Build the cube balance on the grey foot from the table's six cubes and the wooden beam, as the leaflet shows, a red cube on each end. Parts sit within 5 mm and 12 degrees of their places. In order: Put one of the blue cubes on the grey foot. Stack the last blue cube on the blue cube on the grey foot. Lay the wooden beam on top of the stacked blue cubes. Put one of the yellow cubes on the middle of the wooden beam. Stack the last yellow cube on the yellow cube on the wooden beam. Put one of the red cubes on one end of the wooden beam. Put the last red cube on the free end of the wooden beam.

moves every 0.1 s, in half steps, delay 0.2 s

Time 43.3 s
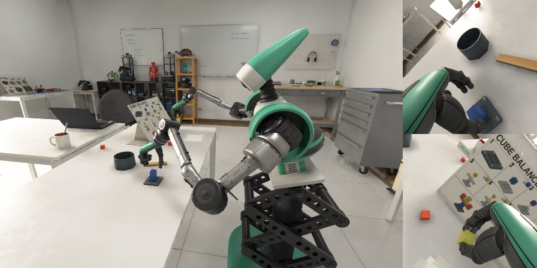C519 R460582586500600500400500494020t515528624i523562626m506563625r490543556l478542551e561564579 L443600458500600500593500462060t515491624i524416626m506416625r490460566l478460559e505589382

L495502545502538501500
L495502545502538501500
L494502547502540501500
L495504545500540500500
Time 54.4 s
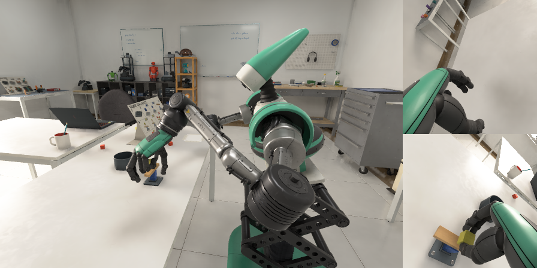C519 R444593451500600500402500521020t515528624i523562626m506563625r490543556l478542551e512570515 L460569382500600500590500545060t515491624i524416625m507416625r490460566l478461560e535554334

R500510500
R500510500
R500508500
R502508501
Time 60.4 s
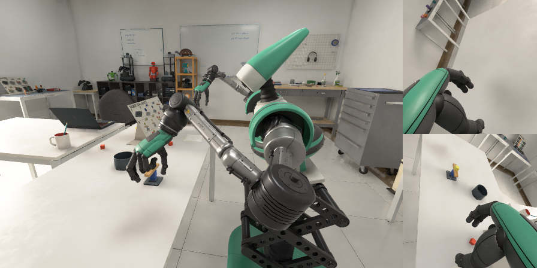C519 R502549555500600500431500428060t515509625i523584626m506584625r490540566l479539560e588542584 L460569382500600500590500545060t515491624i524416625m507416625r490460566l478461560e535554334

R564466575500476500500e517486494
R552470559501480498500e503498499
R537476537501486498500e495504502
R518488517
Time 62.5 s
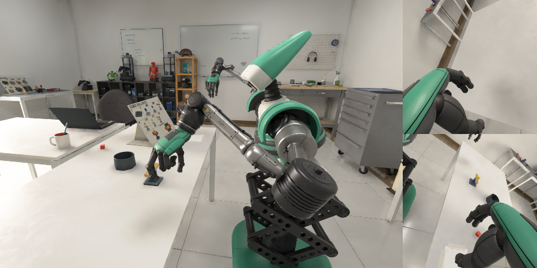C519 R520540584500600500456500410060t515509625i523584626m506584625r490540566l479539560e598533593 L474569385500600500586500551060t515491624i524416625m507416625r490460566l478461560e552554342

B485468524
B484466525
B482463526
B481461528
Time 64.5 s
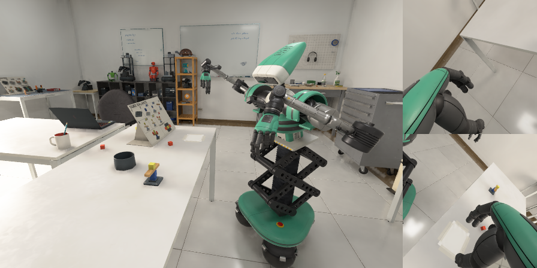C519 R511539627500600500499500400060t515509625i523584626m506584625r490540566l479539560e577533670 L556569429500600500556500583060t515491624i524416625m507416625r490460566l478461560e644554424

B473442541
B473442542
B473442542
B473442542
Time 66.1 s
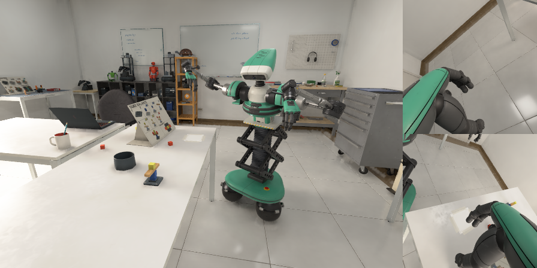C519 R483540665500600500544500410060t515509625i523584626m506584625r490540566l479539560e523533732 L612569507500600500513500599060t515491624i524416625m507416625r490460566l478461560e693554542

B477452535
B478454534
B479455532
B480457531
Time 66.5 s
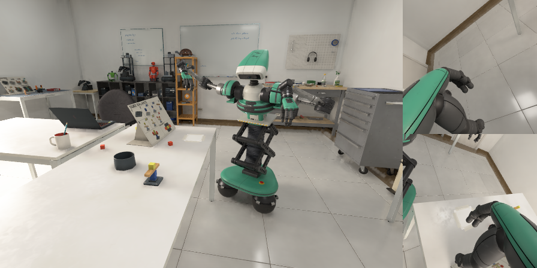C519 R474540671500600500553500415060t515509625i523584626m506584625r490540566l479539560e508533741 L619569527500600500503500600060t515491624i524416625m507416625r490460566l478461560e696554570

B480458530
B481460529
B482462527
B483465526
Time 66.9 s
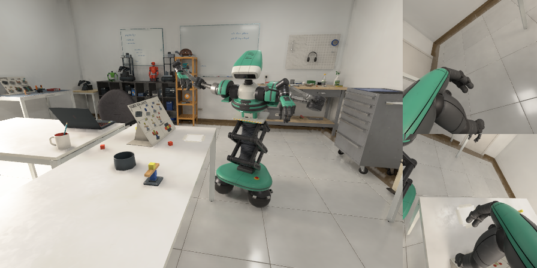C519 R466540675500600500560500420060t515509625i523584626m506584625r490540566l479539560e493533749 L623569545500600500494500600060t515491624i524416625m507416625r490460566l478461560e696554595

B484467524
B485468523
B485470521
B486473520
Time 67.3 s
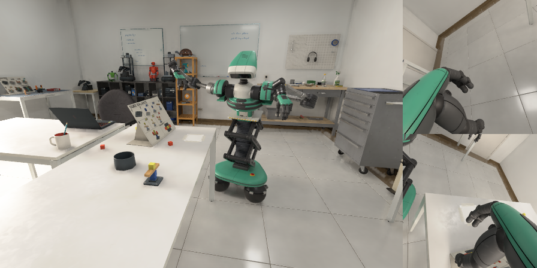C519 R460540678500600500566500425060t515509625i523584626m506584625r490540566l479539560e481533754 L626569560500600500486500599060t515491624i524416625m507416625r490460566l478461560e695554615

B488476518
B489477517
B490480515
B491482513
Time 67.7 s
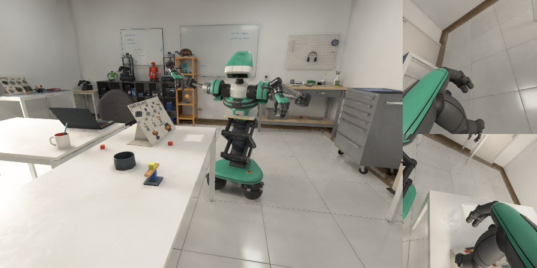C519 R454540681500600500570500429060t515509625i523584626m506584625r490540566l479539560e471533757 L627568572500600500481500598060t515491624i524416625m507416625r490460566l478461560e693554631

B493485511
B494487509
B495490507
B496492506
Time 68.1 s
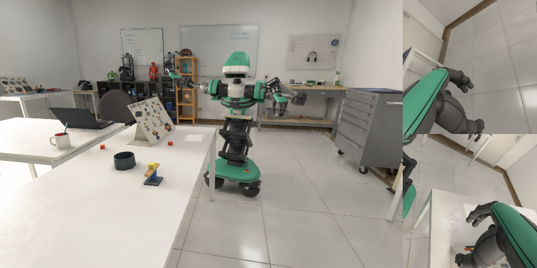C519 R451540682500600500573500432060t515509625i523584626m506584625r490540566l479539560e465533759 L627569580500600500477500597060t515491624i524416625m507416625r490460566l478461560e691554642

B497494504
hold
B499497502
B499494504
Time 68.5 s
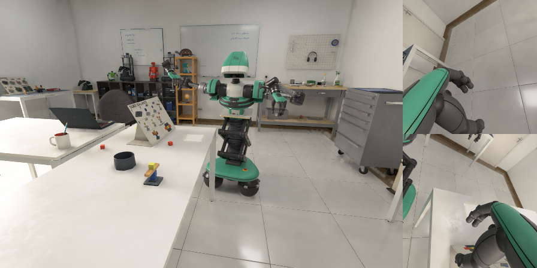C519 R449540682500600500574500433060t515509625i523584626m506584625r490540566l479539560e462533760 L627569584500600500475500597060t515491624i524416625m507416625r490460566l478461560e690554647

B499488508
B499481512
B498474517
B498468521
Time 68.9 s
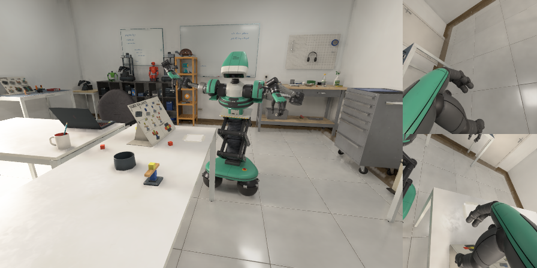C519 R448539682500600500575500434060t515509625i523584626m506584625r490540566l479539560e459533760 L627569585500600500474500597060t515491624i524416625m507416625r490460566l478461560e689554649

B497462525
B497456529
B497451532
B497447535
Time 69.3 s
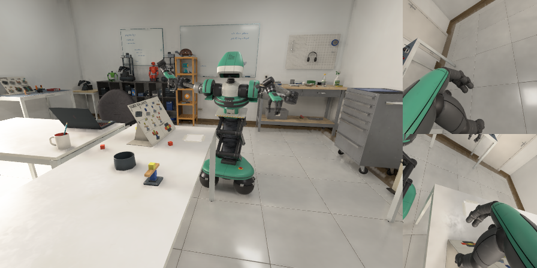C519 R439539680500600500579500438060t515509625i523584626m506584625r490540566l479539560e446533758 L624569593500600500469500595060t515491624i524416625m507416625r490460566l478461560e682554660

B497443537
B497440539
B497437541
B497435543
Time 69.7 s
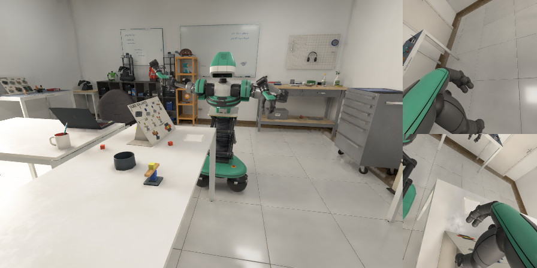C519 R425540675500600500584500446060t515509625i523584626m506584625r490540566l479539560e425533753 L617569607500600500460500591060t515491624i524416625m507416625r490460566l478461560e669554679

B497434543
B496434543
B496434543
B497435542
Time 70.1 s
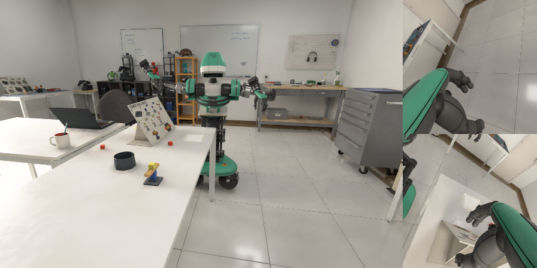C519 R409539667500600500590500456060t515509625i523584626m506584625r490540566l479539560e399533744 L608569622500600500449500586060t515491624i524416625m507416625r490460566l478461560e650554700

B497438540
B497441539
B497444537
B497447535
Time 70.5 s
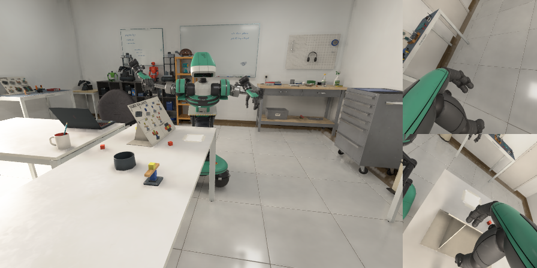C519 R393540657500600500594500467060t515509625i523584626m506584625r490540566l479539560e375533733 L596568636500600500439500579060t515491624i524416625m507416625r490460566l478461560e629554718

B497452531
B497457528
B497463524
B498469521
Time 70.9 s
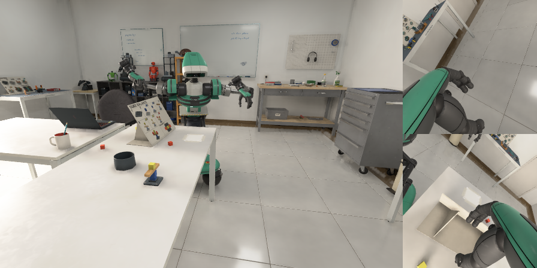C519 R382540647500600500597500477060t515509625i523584626m506584625r490540566l479539560e356533721 L585569647500600500432500573060t515491624i524416625m507416625r490460566l478461560e610554732

B498475516
B499482512
B499489507
hold
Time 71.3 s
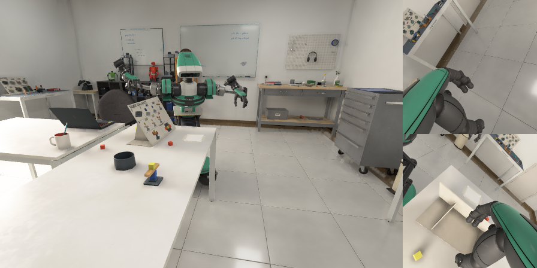C519 R375540641500600500598500483060t515509625i523584626m506584625r490540566l479539560e345533713 L578569653500600500427500569060t515491624i524416625m507416625r490460566l478461560e598554739

hold
hold
hold
hold
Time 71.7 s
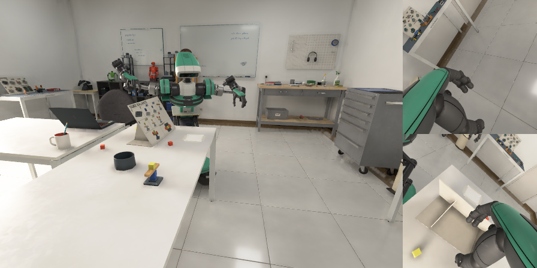C519 R374540640500600500599500484060t515509625i523584626m506584625r490540566l479539560e342533711 L577569654500600500426500568060t515491624i524416625m507416625r490460566l478461560e595554740

R498526503500508500500
R498552508500516500500
R494578515500520500500
R493592517500522500500
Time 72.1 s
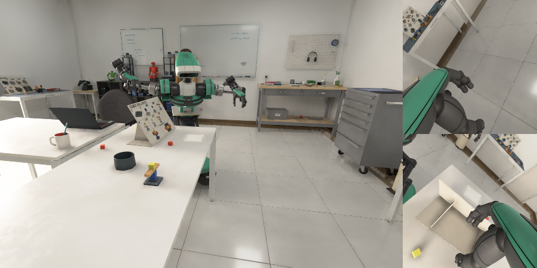C519 R374541640500600500598500482060t515509625i523584626m506584625r490540566l479539560e342532713 L577569654500600500426500568060t515491624i524416625m507416625r490460566l478461560e595554740

R493602517500524500500
R493602517499524497500e514480565
R493600517498524499500
R493600517500524500500
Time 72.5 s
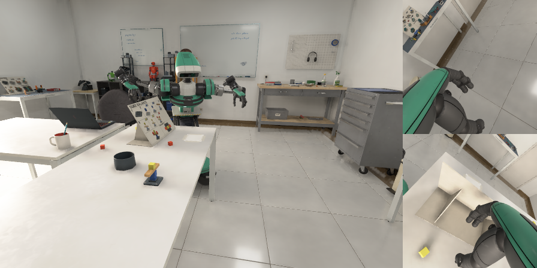C519 R373559643499600500595501467060t515509625i523584626m506584625r490540566l479539560e344527729 L577569654500600500426500568060t515491624i524416625m507416625r490460566l478461560e596554740

R495600518500524500500
R493600517500524500500
R493600517500524500500
R494596515500522500500
